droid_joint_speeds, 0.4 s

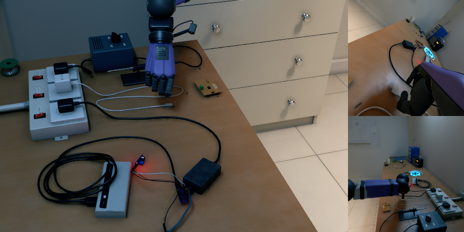R joints 51 34 56 -63 -53 -6, 493 -324 793, 2 -6 -100, 96 28 0, 7, tips 17 29 104, 18 66 105, 6 37 87, -9 31 78, -18 32 70. Torso joints 282. Base. Camera 1529 -53 1515, -78 -19 -60, -23 97 0

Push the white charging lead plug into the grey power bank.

[-0.01, -0.01, -0.34, 0.31, 0.18, -0.47, 0.93, 0.000, 0.000, 0.000, 0.000, 0.000, 0.000, 0.000, 0.000, 0.000, 0.000, 0.000, 0.000, 0.000, 0.000, 0.000, 0.000, 0.000, 0.000, 0.000]
